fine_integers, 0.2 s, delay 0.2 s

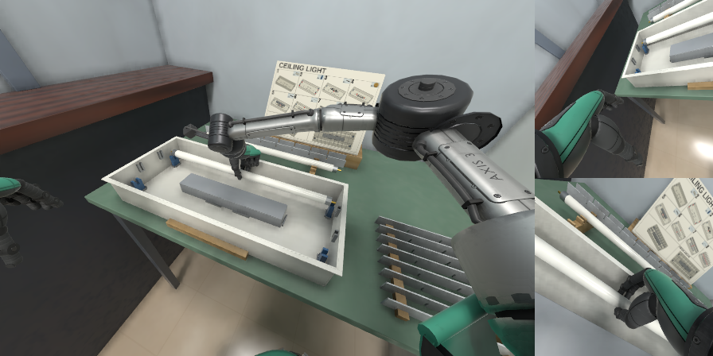R 608 -116 67, 2 -2 -100, 77 -63 3, 20, tips 15 29 124, 24 64 125, 5 63 125, -10 43 56, -22 42 51. L 459 286 142, 0 0 -100, -100 0 0, 96, tips 15 12 123, 21 -106 124, 4 -106 125, -13 -107 122, -28 -104 102. Base. Head -19 31. Camera 161 -28 436, 71 -28 -65, -32 -95 6
60824,-11603,6734,28123,13281,154,1950,1515,2898,12406,2384,6370,12518,536,6326,12490,-1011,4338,5553,-2195,4202,5091,45881,28579,14185,-22220,22204,-20,9600,1504,1199,12309,2111,-10567,12423,400,-10621,12530,-1255,-10690,12154,-2815,-10437,10222,0,0,0,-3315,5421

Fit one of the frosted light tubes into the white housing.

61015,-11921,4616,27164,12862,883,458,1814,6197,11006,2084,4669,11917,512,4935,11815,-1027,4368,5526,-2123,4114,5181,46052,28496,14125,-22224,22209,15,9600,1502,1198,12309,2112,-10567,12423,399,-10621,12530,-1257,-10690,12154,-2816,-10437,10222,-4,-1,-1,-3324,5425
